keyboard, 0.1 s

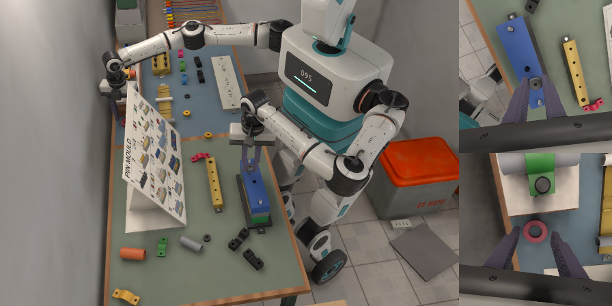R -406 1076 1205, 0 100 0, 100 0 -10, 58. L 65 957 842, -1 100 0, -100 -1 4, 23. Base. Camera 1110, 0 73 69, 100 0 0

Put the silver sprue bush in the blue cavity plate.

R> w1 L> d3 f4 s3 e1 x23
